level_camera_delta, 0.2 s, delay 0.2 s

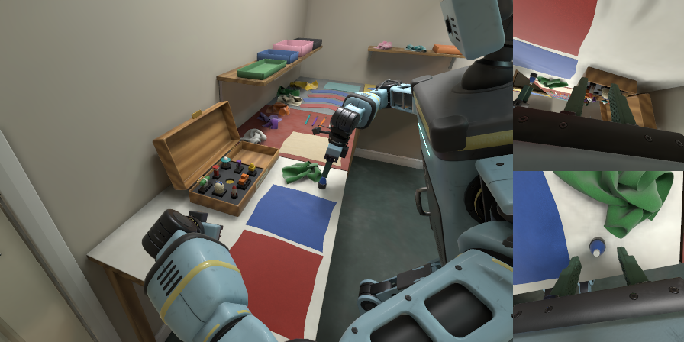R 280 512 802, -12 99 5, 39 0 92, 56. L -109 483 458, 17 68 71, -98 1 22, 33. Base. Camera 1374, 1 55 84, 100 -3 0

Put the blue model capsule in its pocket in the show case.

R501508499500503501490 L500500500500500500500
